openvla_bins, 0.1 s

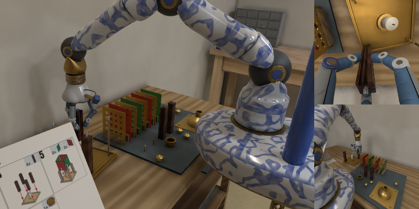R -261 65 934, -5 91 40, -91 12 -39, 21, tips 0 -20 146, 16 8 145, -17 9 146. Base. Camera 542, 6 -92 -39

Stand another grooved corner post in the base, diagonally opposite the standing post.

128 128 129 128 128 128 11 128 128 128 128 128 128 128 128 128 128 128 128
